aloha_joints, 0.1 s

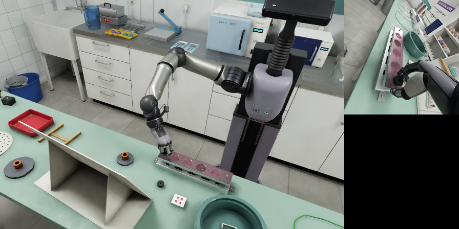R joints 149 67 15 92 145 54 111, 471 -316 75, -1 -2 -100, 49 87 -2, 32, tips 12 17 104, 20 62 105, 5 61 105, -8 34 55. Torso joints 726. Base. Camera 1072 -44 765, -74 -30 -61, -42 91 5
[2.602, 1.164, 0.254, 1.606, 2.532, 0.941, 1.937, 0.39, 0.012, 0.017, 0.104, 0.020, 0.062, 0.105, 0.005, 0.061, 0.105, -0.008, 0.034, 0.055, 0.726, 0.000, 0.000, 0.000]

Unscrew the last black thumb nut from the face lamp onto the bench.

[2.897, 0.969, -0.154, 1.896, 2.404, 0.419, 2.644, 0.39, 0.012, 0.018, 0.104, 0.020, 0.061, 0.105, 0.005, 0.061, 0.105, -0.008, 0.034, 0.056, 0.727, 0.000, 0.000, 0.000]
